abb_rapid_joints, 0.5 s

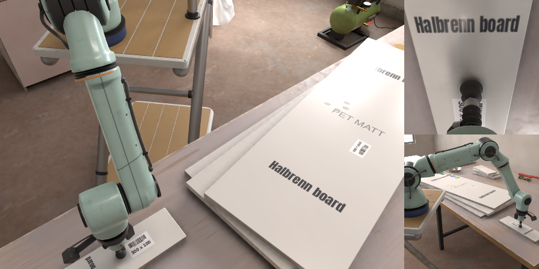R joints -22 70 6 81 -12 29 68, 858 158 21, 2 1 -100, -54 -84 -2, 40. Camera 1169 386 786, -68 -9 -73, -13 99 0
MoveAbsJ [-21.9,69.5,6.5,80.9,-12.4,28.9,67.9], vmax, fine, tool0;
g_MoveTo 40.0;

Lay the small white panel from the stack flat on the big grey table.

MoveAbsJ [-23.4,56.9,3.1,98.4,-8.2,5.9,65.7], vmax, fine, tool0;
